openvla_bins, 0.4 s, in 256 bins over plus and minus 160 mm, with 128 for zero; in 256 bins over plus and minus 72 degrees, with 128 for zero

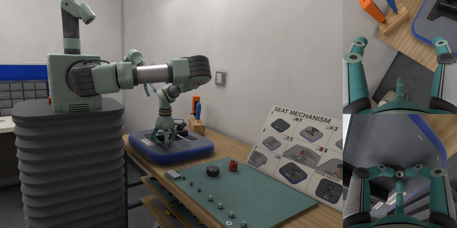R -32 150 1149, -3 97 24, -77 13 -62, 26, tips 0 -21 132, 18 10 133, -18 10 132. L -90 -154 1510, 56 81 16, -4 22 -97, 142, tips 0 82 147, 71 -41 147, -71 -41 147. Base. Camera 479, 3 -97 -24

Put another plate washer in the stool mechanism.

162 105 111 134 133 121 52 128 127 128 129 129 128 127 128 128 128 128 128 128 128 128 255 128 128 128 128 128 128 128 128 128 128 128 128
